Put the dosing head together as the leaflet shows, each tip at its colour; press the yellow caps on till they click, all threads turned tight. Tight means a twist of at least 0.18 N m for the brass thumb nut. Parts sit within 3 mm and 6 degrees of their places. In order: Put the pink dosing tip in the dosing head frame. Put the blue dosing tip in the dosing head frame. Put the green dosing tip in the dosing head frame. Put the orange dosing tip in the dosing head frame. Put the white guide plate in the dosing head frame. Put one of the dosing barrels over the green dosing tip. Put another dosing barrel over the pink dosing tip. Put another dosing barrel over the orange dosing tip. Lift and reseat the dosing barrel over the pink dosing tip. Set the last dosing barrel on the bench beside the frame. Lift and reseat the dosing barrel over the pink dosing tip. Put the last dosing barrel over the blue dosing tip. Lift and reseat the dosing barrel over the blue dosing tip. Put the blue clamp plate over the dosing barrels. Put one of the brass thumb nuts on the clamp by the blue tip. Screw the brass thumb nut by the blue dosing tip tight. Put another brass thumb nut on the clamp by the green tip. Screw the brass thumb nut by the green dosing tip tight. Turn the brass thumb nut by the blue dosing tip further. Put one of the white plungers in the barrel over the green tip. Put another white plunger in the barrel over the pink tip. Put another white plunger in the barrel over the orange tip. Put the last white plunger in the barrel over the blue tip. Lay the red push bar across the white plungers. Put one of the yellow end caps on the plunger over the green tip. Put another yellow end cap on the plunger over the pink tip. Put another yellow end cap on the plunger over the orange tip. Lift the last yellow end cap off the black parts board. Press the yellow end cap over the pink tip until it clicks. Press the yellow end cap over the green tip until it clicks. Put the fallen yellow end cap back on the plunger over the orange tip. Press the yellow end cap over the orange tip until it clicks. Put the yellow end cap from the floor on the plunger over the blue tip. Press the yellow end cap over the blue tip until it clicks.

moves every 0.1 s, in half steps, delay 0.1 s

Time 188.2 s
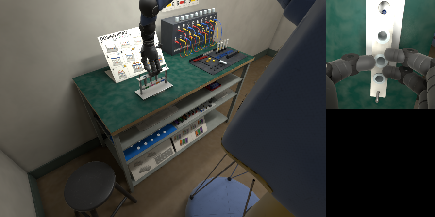C544 R479631468501600505562503422011t500480659i515514660m485514660e566489498

R500496496492500494500
Rm500498499
hold
R500496496
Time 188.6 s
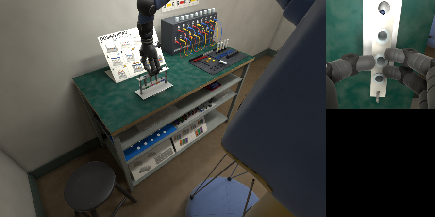C544 R479631468504600502562499422011t500480659i515514660m485514660e566490498

hold
R500498496i500496498
R500500496
R500502496
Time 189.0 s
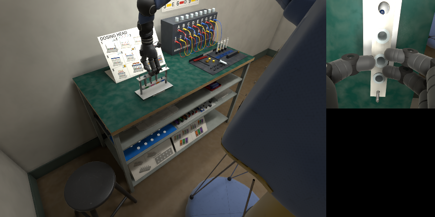C544 R479631468504600502562499422011t500480659i515514660m485514660e566490498

R500502496
hold
R500500496
R500502496
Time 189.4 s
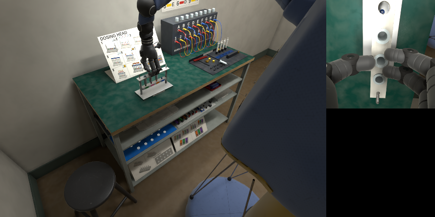C544 R479632468504600502562499422011t500480659i515514660m485514660e565491498

R500502496
hold
hold
R500498496
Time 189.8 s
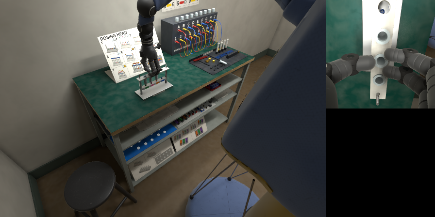C544 R478633468504600502562499422011t500480659i515514660m485514660e565491498

Rt500503499i500498499m500499499
Rt500501500i500499500m500499500
Rt500499500i500501500m500502500
Rt500497500i500503500m500503500
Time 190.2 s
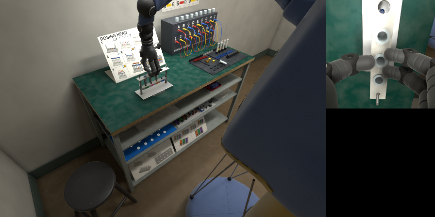C544 R479633467504600502562499422011t500480659i515514660m485514660e565491498

Rt500496500i500505500m500505500
Rt500493500i500509500m500509500
Rt500496500i500508500m500508500
hold
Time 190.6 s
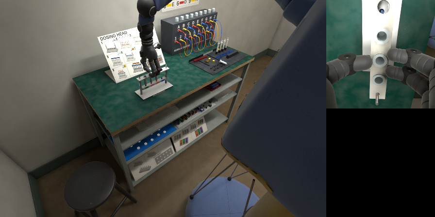C544 R479633467504600502562499422025t500474659i515522660m485522660e565491498

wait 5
R500496496
hold
R500494498
R500490498
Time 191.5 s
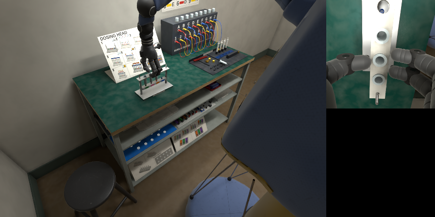C544 R479632467504600502562499422028t500474659i515524660m485524660e565491498

R500484498
R500472498
R500458496
R500458496
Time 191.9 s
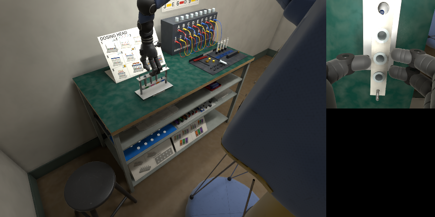C544 R479628468503600502562499422028t500474659i515524660m485524660e567488498

R500478496
R500494498
hold
hold
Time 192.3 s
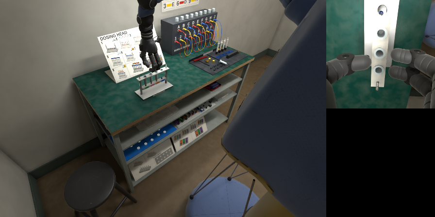C544 R479624467504600502562499422028t500474659i515524660m485524660e568486498

Rt500499502i500502502m500502502
Rt500486512i500514512m500515512
Rt500463520i500538520m500538520
Rt500447516i500556516m500556516
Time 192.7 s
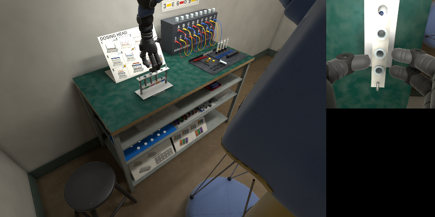C544 R479624467504600502562499422044t500466667i515533668m485533668e568486498

Rt500452505i500550505m500550505
Rt500469498
Rt500486497i500512497m500512497
hold
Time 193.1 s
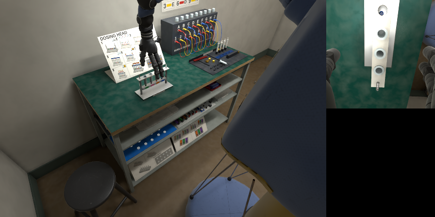C544 R479624467504600502562499422152t500411678i515588679m485588679e568486498

hold
R510484503500504500500t500507500i500493500m500492500e510490501
R523472513500508500500t500512500i500488500m500488500
R549474529502512500500t500511500i500489500m500488500
